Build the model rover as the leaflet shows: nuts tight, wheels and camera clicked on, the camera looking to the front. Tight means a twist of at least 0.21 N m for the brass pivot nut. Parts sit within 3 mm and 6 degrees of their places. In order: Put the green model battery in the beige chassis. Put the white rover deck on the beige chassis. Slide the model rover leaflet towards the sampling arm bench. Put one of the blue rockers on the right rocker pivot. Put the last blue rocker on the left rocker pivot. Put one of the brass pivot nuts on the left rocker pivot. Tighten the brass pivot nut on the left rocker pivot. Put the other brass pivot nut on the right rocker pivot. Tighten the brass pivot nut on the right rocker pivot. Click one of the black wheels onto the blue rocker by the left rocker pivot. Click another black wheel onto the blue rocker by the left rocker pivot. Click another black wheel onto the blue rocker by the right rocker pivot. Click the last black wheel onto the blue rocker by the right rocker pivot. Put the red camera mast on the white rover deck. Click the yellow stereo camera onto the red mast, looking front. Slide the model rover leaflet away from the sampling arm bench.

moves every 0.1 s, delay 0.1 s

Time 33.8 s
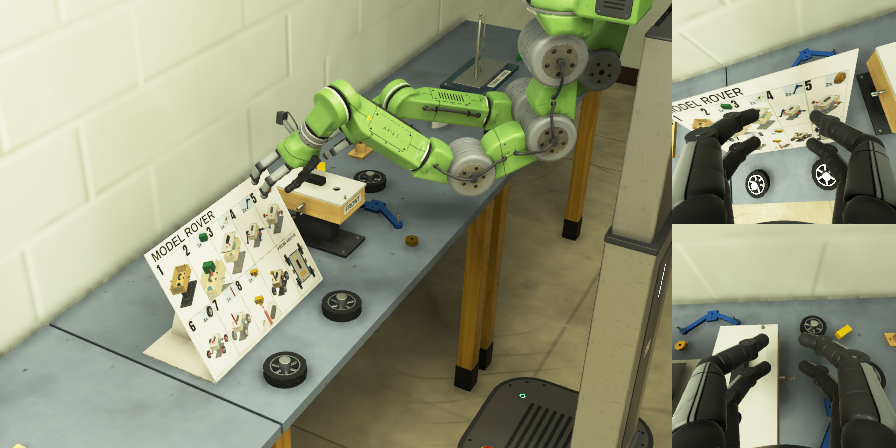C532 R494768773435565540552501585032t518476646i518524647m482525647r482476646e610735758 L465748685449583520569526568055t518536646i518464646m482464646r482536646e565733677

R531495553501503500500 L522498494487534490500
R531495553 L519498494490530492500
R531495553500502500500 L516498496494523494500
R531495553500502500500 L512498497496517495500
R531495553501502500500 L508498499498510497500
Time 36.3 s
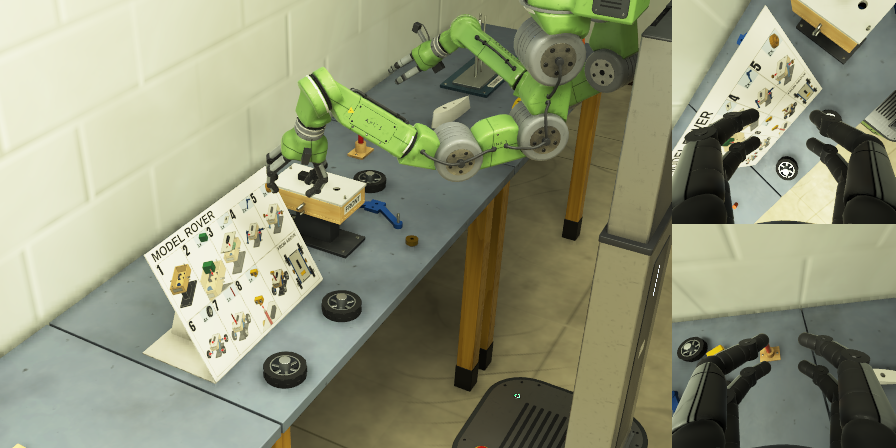C532 R541760863439564546561501580032t518476646i518524647m482525647r482476646e632740781 L473746682475594525597522514055t518536646i518464646m482464646r482536646e556724674

B545528500
B550531499
B552531499
B551531499
B548530500
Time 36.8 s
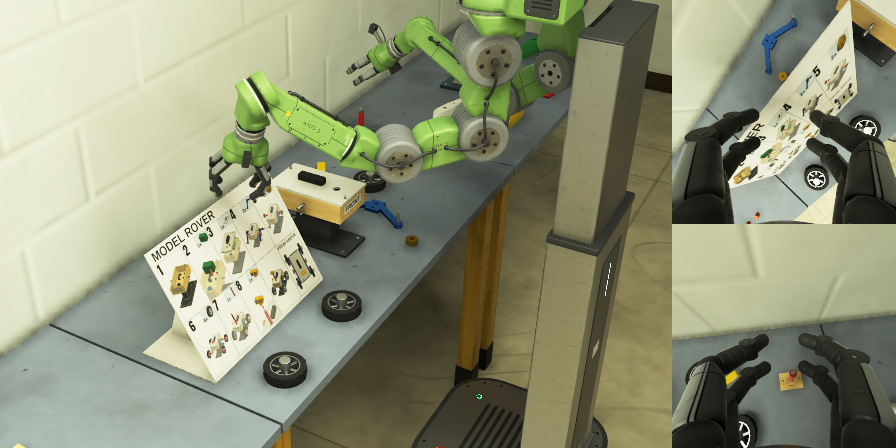C532 R507761863439565546561500579032t518476646i518524647m482525647r482476646e599740781 L438748682476594525597521514055t518536646i518464646m482464646r482536646e522724674

B543527500
B536522500
B528517500
B517511500
B507504500
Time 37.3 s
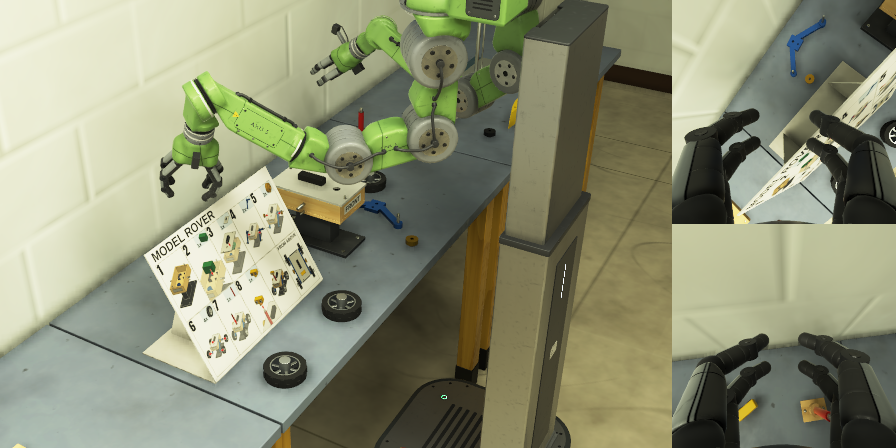C532 R488761862439565546561500579032t518476646i518524647m482525647r482476646e581740780 L419748681476594525597521514055t518536646i518464646m482464646r482536646e504724674

hold
hold
hold
R498501500
hold
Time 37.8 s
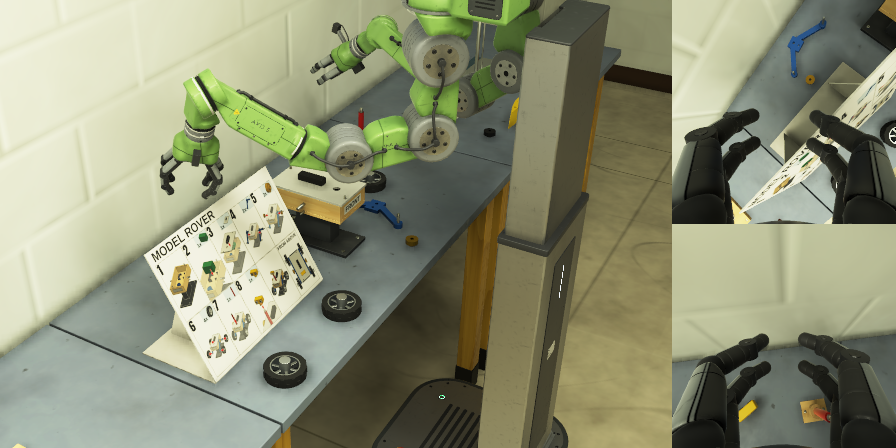C532 R489760863439564546561500579032t518476646i518524647m482525647r482476646e579740780 L420746682476594525597522514055t518536646i518464646m482464646r482536646e502724674

hold
hold
L503498499
hold
hold
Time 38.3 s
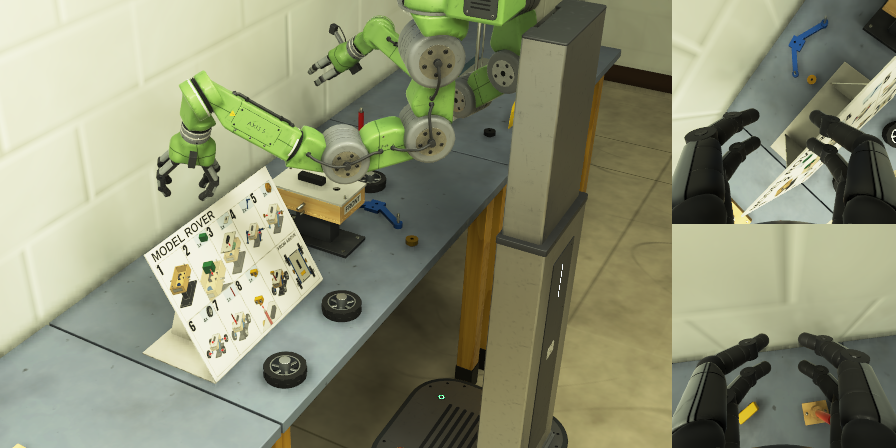C532 R488760862439564546561500579032t518476646i518524647m482525647r482476646e578740780 L419747681476594525597521514055t518536646i518464646m482464646r482536646e502724674

L506499500497505499500
L512499499491514498500
L519498497486523496500
L525498496483529493500
L526500497484530492500
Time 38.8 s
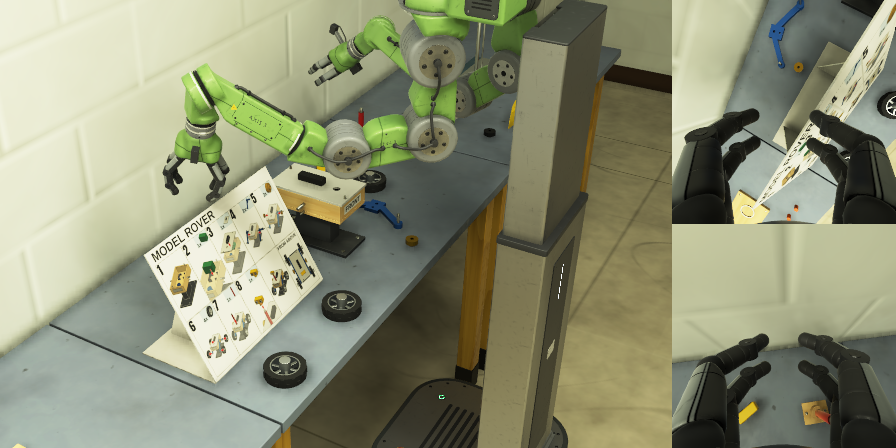C532 R488761863439564546561500579032t518476646i518524647m482525647r482476646e578740780 L426747680487598514597516482055t518536646i518464646m482464646r482536646e503720676

L523504498486528492500
L516508498490522493500
Re499501501 L507512499494514494500e503486505
L502511499497507497500e500492503
Le499498501
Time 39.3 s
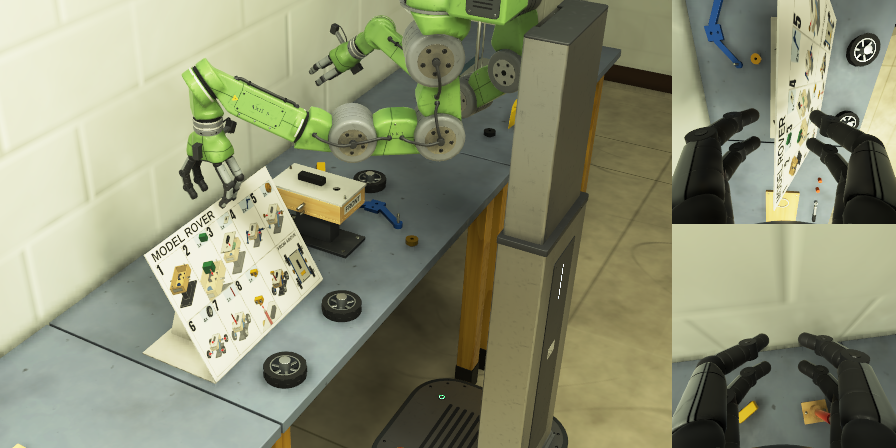C532 R488760863439564546561500579032t518476646i518524647m482525647r482476646e578740780 L433751679500600501586500449055t518536646i518464646m482464646r482536646e506714679

hold
hold
L502500500
L501509501
L499519501499500499500e499507501
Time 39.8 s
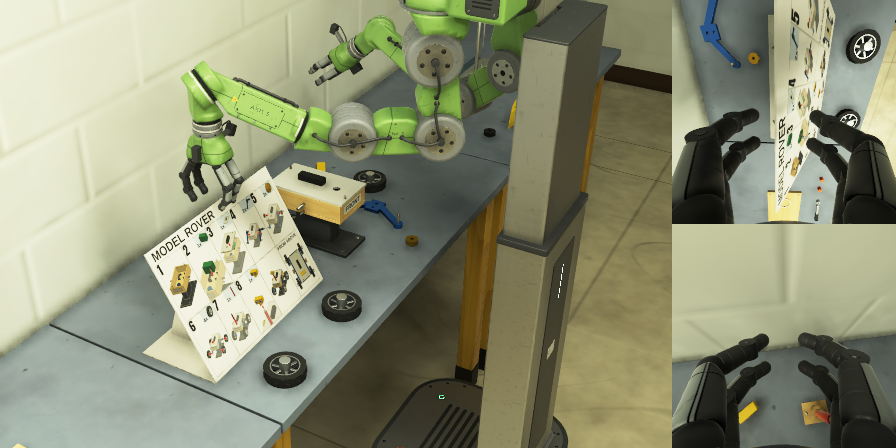C532 R488760863439564546561500579032t518476646i518524647m482525647r482476646e578741780 L433752679499600500586501449055t518536646i518464646m482464646r482536646e506715679

L499523500e500507501
L500521499500500500500e502506500
L501516499e503507500
L502509500e502504500
L502504500
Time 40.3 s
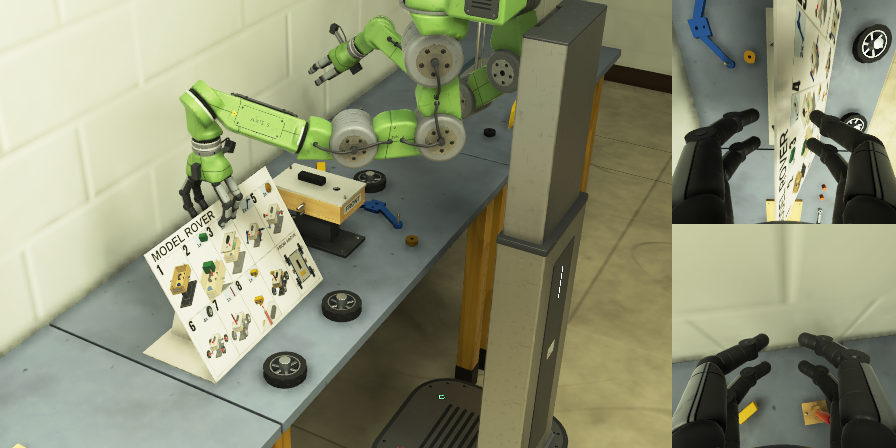C532 R488761863439564546561500579032t518476646i518524647m482525647r482476646e578741780 L432762679501600500586499449055t518536646i518464646m482464646r482536646e507718679

hold
hold
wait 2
Lt500491500i500510500m500510500r500490500
Lt500482501i500509502m500509502r500491502
Lt500480500i500512500m500512500r500488500
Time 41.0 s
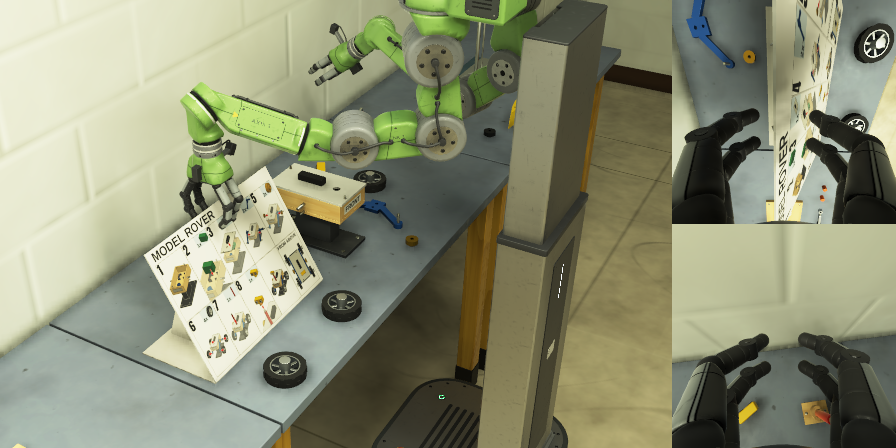C532 R488760863439564546561500579032t518476646i518524647m482525647r482476646e578741780 L432763679500600500586500449052t518534646i518466646m482465646r482534646e507719679

Lt500480499i500513500m500513500r500488500
Lt500482496i500514498m500514498r500486498
Lt500488497i500513498m500513498r500487498
Lt500487495i500514497m500513497r500487497
Lt500487495i500512497m500513497r500487497
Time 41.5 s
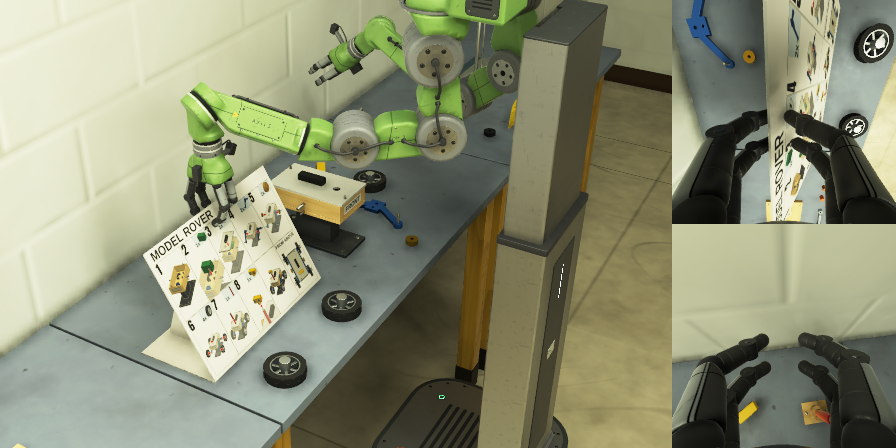C532 R488760863439564546561500579032t518476646i518524647m482525647r482476646e578741780 L432763679500600500586500449004t518505645i518485646m482485646r482515646e507719679

Lt500487495i500513496m500513497
Li500513496m500514496
Lt500488495r500496499
Lt500489495m500513495r500494499
L501500499t500490494r500493498
L499500493t500491494r500491497
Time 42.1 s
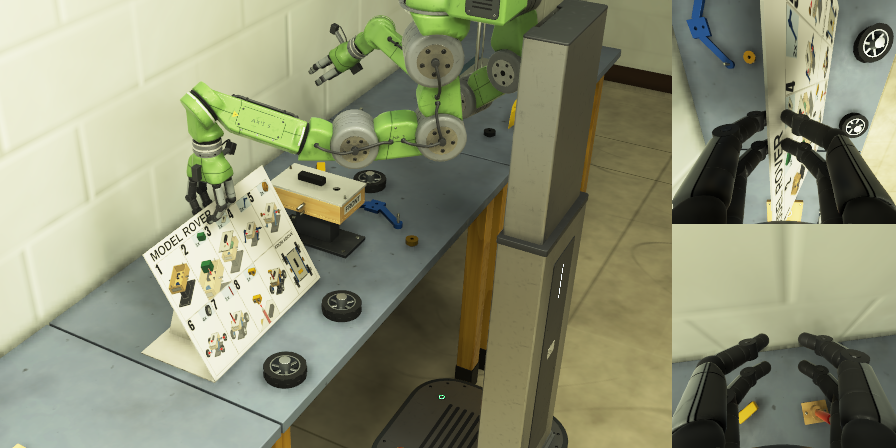C532 R488760863439564546561500579032t518476646i518524647m482525647r482476646e578741780 L432763679500600500586500449000t518503645i518488647m482489647r482504644e507719679

L496499485
L492499475500499501500t500500499r500498498
L489500467500498501500t500500499r500496497
L485500461500497500500t500500498r500494495
L483499458500496500500t500497497r500490494
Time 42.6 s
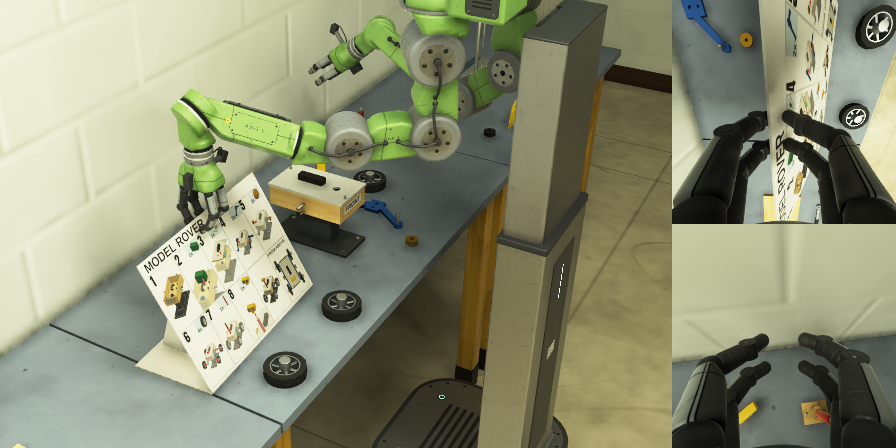C532 R488761863439564546561500579032t518476646i518524647m482525647r482476646e578741780 L428763668500600500587500451000t519505645i518489647m482491646r482507644e504718676

L481499458500494501500t500495497r500486492
L480499461500492501500t500493497r500484492
L480499465500490501500
L481498469500489501500
L481499473499487502500
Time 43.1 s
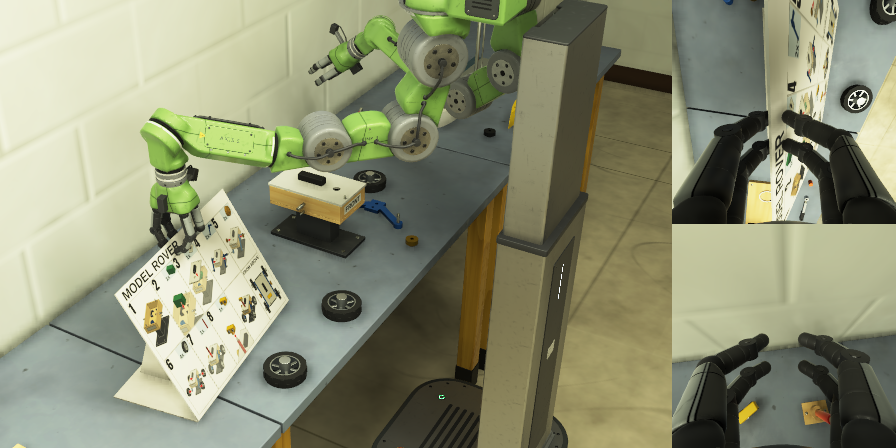C532 R488760863439564546561500579032t518476646i518524647m482525647r482476646e578741780 L417763648501600501593499463000t519505644i518490647m482490647r482505643e492713667

Re499499501 L480499475499486502500e480492487
L480499480499484501500e480489488
Re499499501 L481499483500482501500r500496500e480487490
L481499487500480501500r500495501
L481499490500479501500r500494501
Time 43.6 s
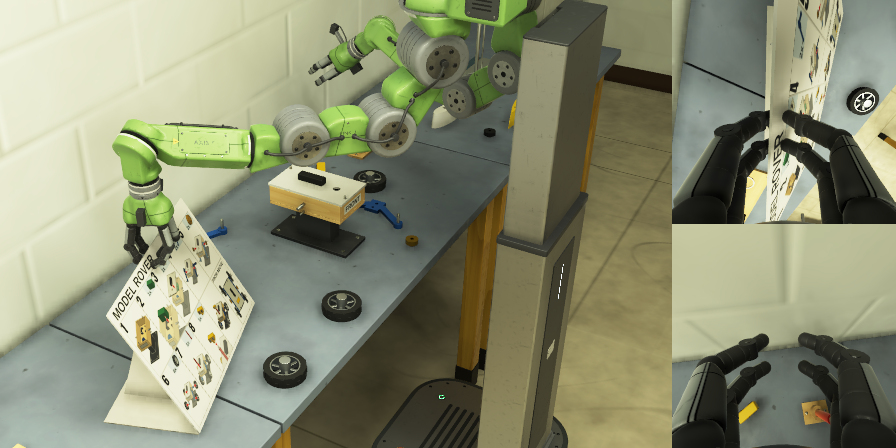C532 R488760862439564546561500579032t518476646i518524647m482525647r482476646e578740780 L407763637501600500600499491000t518505644i518490647m482489647r482504643e481707660

L484499494499479502500t500492496i500509496r500493499
L487499498499481502500m500514494r500492497
L491499500500486501500r500492495
L494499501500490501500
hold
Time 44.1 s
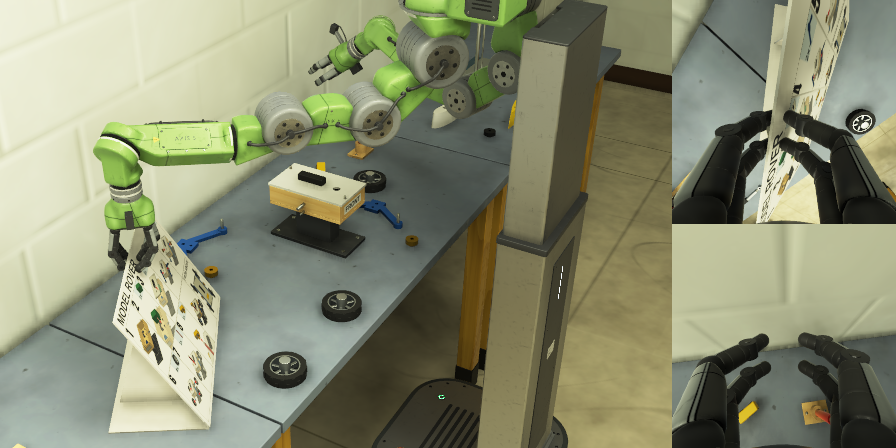C532 R488760862439564546561500579032t518476646i518524647m482525647r482476646e578740780 L399763635501600500598499521000t518506644i518491646m482487648r482502644e473699657

L500499501
L502499500500499501500
L502499500
Lt500507500i500490500m500494500r500510503
Lt500517500i500491499m500489500r500511502
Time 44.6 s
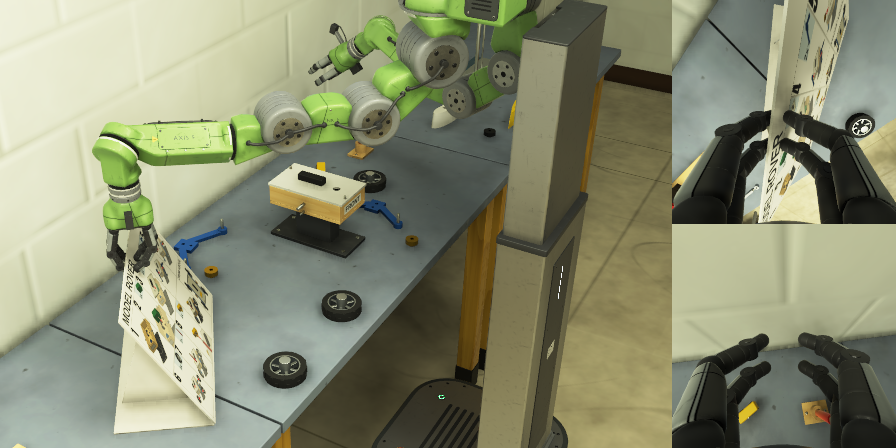C532 R488760862439564546561500579032t518476646i518524647m482525647r482476646e578740780 L399763635500600500597500524000t518506644i518490647m482487647r482503644e473698657

Lt500514498i500492498m500491499r500510501
Lt500519500i500489500m500489500r500511501
Lt500518502i500486501m500488500r500512501
Lt500514503i500485501m500487500r500513501
Li500487501r500513501
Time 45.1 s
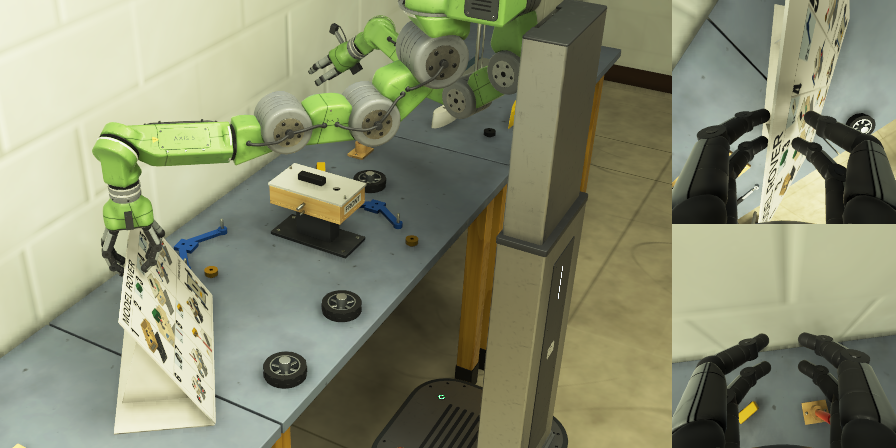C532 R488760862439564546561500579032t518476646i518524647m482525647r482476646e578740780 L398763635500600500597500525042t518532645i518474646m482471647r482520646e473698657

Lr500513500
Lt500500501r500511500
hold
hold
hold
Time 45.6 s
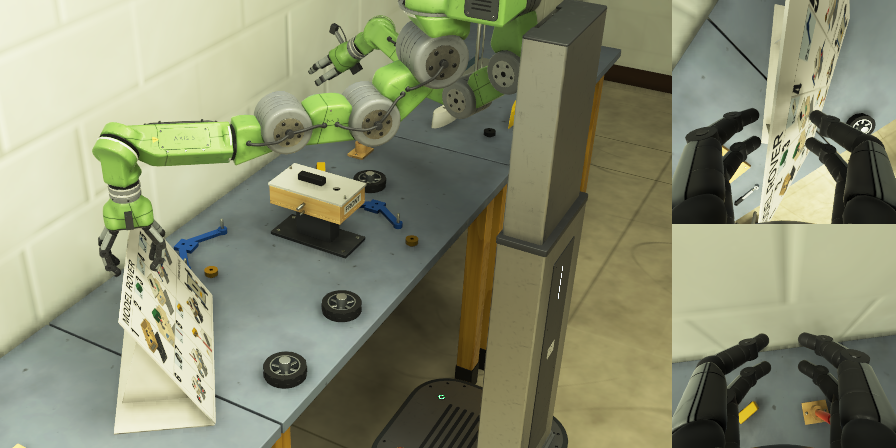C532 R488760862439564546561500579032t518476646i518524647m482525647r482476646e578740780 L398763635500600500597500525056t518536647i518464647m482464647r482536647e473698657

hold
hold
L502498501
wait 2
L502499501
hold
R505503493499500498500t500494500i500506500m500505500r500494500 L502493501
R510511481497499495500t500489500i500511500m500511500r500489500 L502482501
R517518468494499491500t500485500i500515500m500515500r500485500 L503472510501497503500
R521524459492499488500 L505466526504491507500
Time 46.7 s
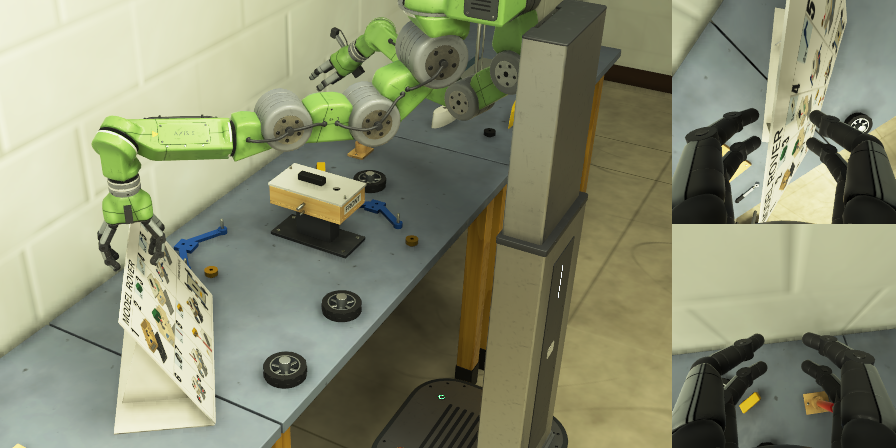C532 R490764857442569544560499580046t518468647i518531647m482531647r482469646e580741778 L398758635500600500597500525056t518536647i518464647m482464647r482536647e473697657

R524527454491499486500 L507469543507486511500
R525529452491498486500 L508476556508484513500e532519524
R525529452490498486500e508498492 L509484564510483514500e535525526
R524530452490498486500e513499487 L508489566512482514500e535526525
R524530451490498486500e513498488 L507495567514482514500e536526524
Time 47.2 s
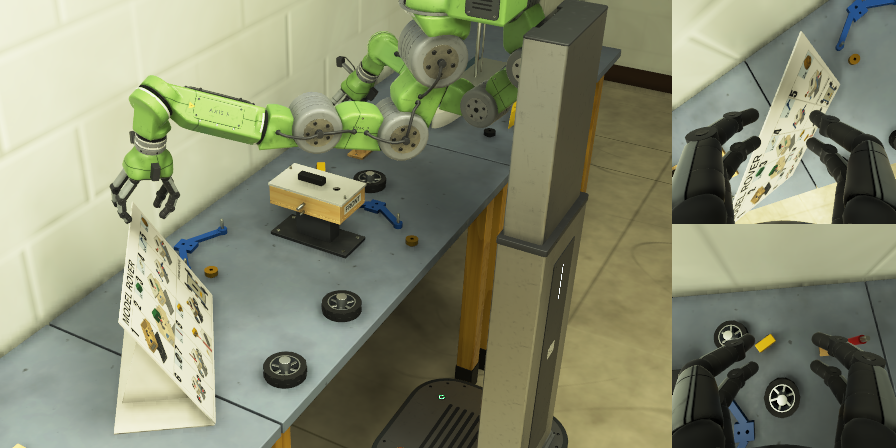C532 R502778833460586531558498581063t518460646i518539647m482540647r482460646e588741769 L401746661476597509585516550056t518536647i518464647m482464647r482536647e487703667

R524529451490498486500e513497490 L507500567514483513500
R524529451490498486500e510497493 L508507566515483513500
R524530451489497486500 L508513565516484513500
R524530452489498486500 L508519563517485512500
R523530452489498486500 L508523562518486512500
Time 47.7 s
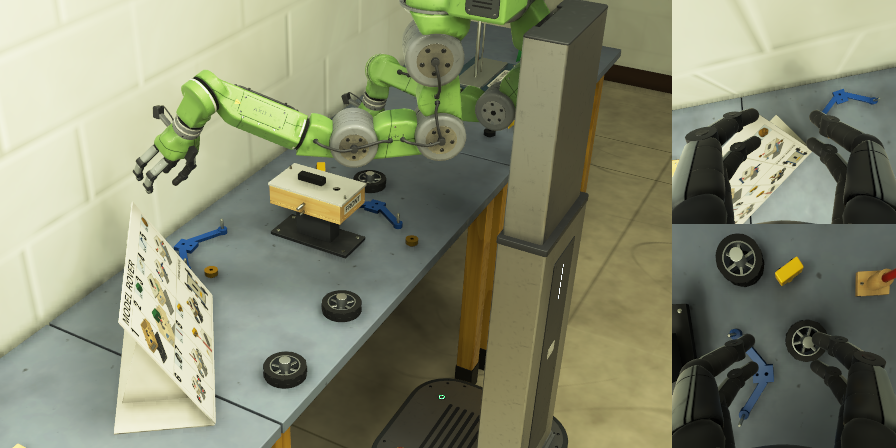C532 R515794807482597515554498584063t518460646i518539647m482540647r482460646e595740763 L403748695450584521561517577056t518536647i518464647m482464647r482536647e507718679

R520531458490498488500 L507524557518487511500
R515529468492498490500 L506522550516489510500
R511525479494499493500 L505517540513492508500
R505519490496499496500 L504514530510494506500
R502512496 L503508518506496504500
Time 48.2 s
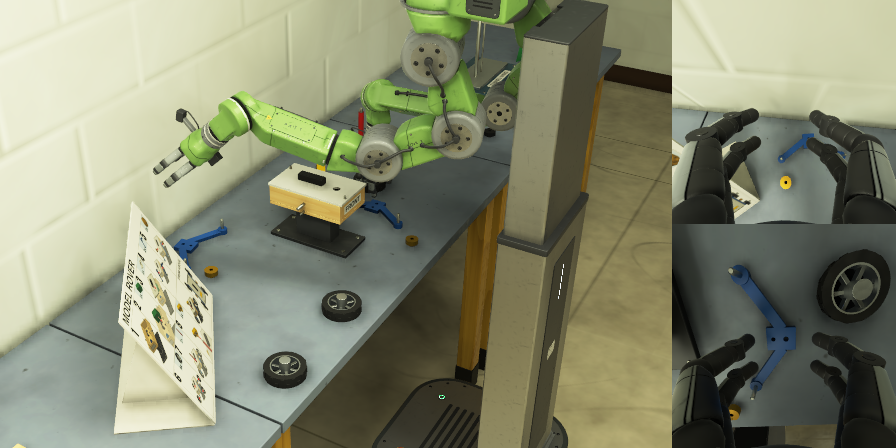C532 R523808790499600501552499586063t518460646i518539647m482540647r482460646e597739763 L406758721432567530542502591056t518536647i518464647m482464647r482536647e521729684

R501505499 L502504508503499502500
hold
hold
hold
hold
hold
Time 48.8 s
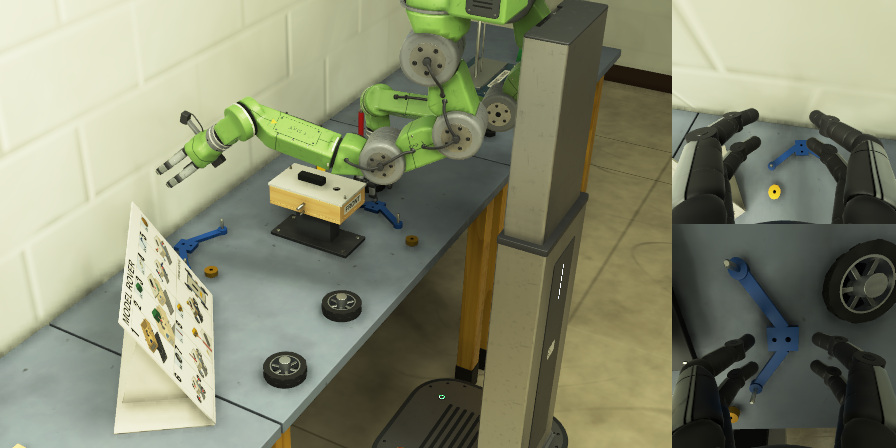C532 R524811789500600500551500586063t518460647i518539647m482540647r482460646e596740763 L406760725430565531540500591056t518536647i518464647m482464647r482536647e523731685

L500500499
hold
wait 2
R500510499
R500520499
R501523499
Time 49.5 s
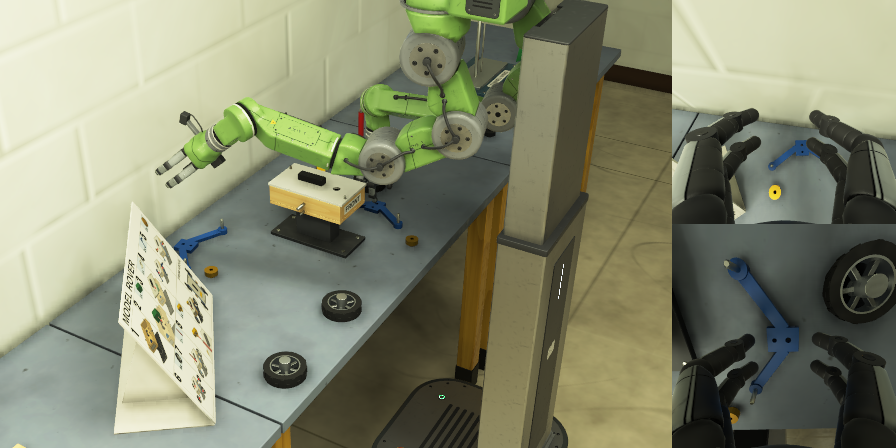C532 R523812789500600500551500586063t518460647i518539647m482540647r482460646e596740763 L406760724430565531540500591056t518536647i518464647m482464647r482536647e523731685

R501520500500500500500
R501516500
R501512500
hold
R501504499
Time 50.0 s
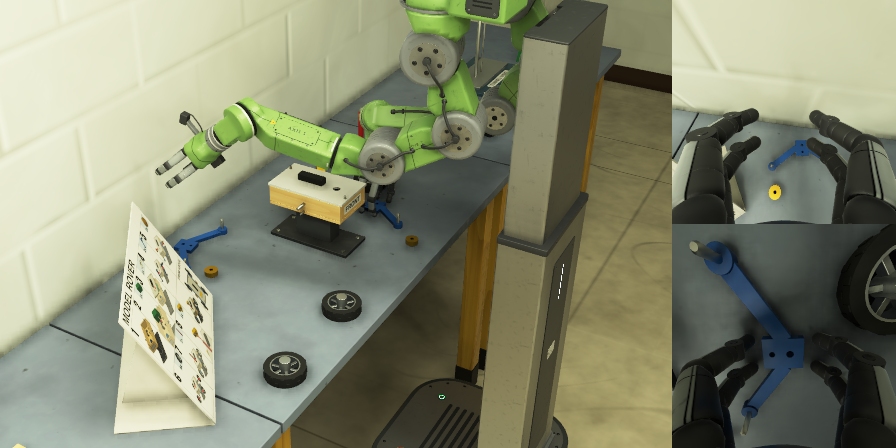C532 R523821789500600500551500586063t518460646i518539646m482540647r482460646e594743764 L405760724430565531540500591056t518536647i518464647m482464647r482536647e523731685

Ri500501500
Rr500499501
Rt500503500i500497500m500497500r500503501
Rt500508500i500492500m500491500r500508501
Rt500511500i500488500m500488500r500511500
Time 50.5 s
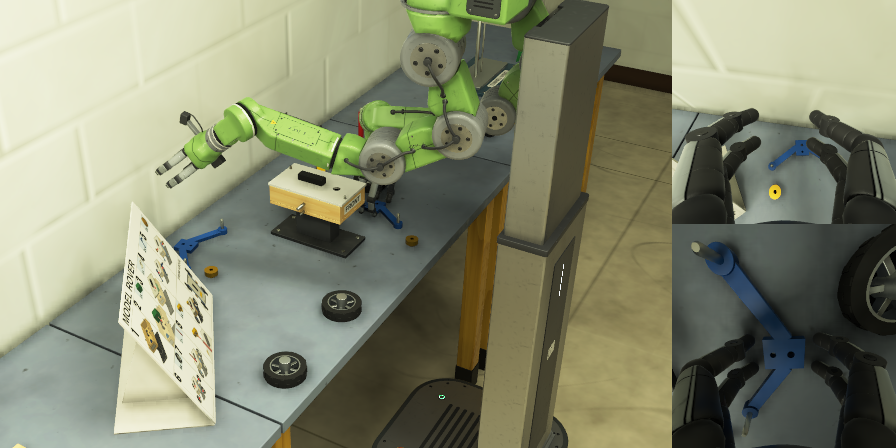C532 R523821789500600500551500586063t518461647i518540646m482541647r482461646e594743764 L406760724430565531540500591056t518536647i518464647m482464647r482536647e523731685

Rt500505500m500488500r500511500
Rt500505500i500495500m500495500r500505500
Rt500501500i500500501m500495500r500505500
Ri500499500m500499500r500501500
Rt500505499i500491499m500491499r500508499
Rt500510497i500484496m500485497r500515497
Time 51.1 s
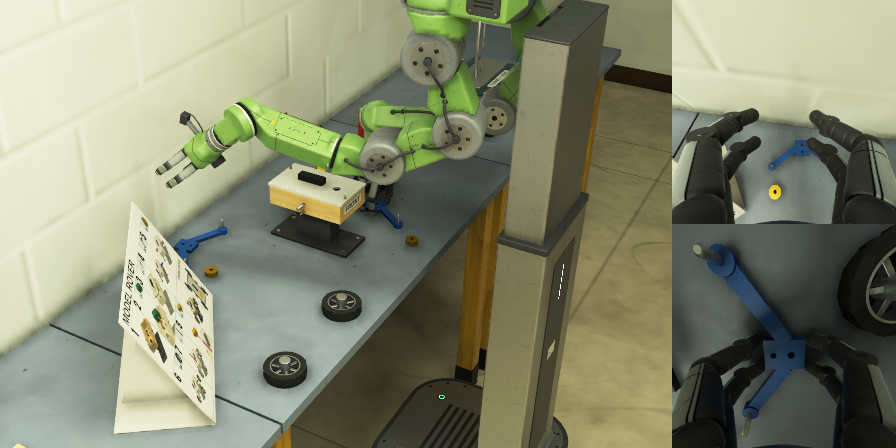C532 R523821789500600500551500586046t518470647i518532647m482533646r482468646e594743764 L406760724430565531540500591056t518536647i518464647m482464647r482536647e523731685

Rt500513496i500479494m500481495r500519495
Ri500480495r500517496
Rm500483496
Ri500482495
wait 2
R503492500
R501481501499498501500
R491470509496489508500
